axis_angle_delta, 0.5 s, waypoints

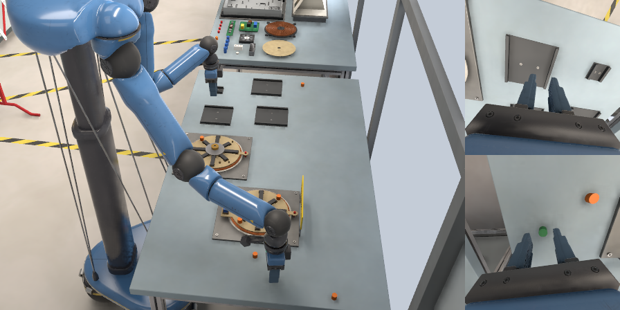R 524 -533 903, 0 0 -100, -4 100 0, 40. L 309 366 969, 6 2 -100, 5 100 3, 26. Base. Camera 412 -1471 2174, -1 76 -65, 100 1 0

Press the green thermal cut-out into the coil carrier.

right position: 0.0 0.0 0.0; rotation: -0.81 0.58 -0.06 0.1
left position: -3.0 3.9 -1.2; rotation: -0.27 0.69 0.67 5.3
base: 0.0 0.0 0.0
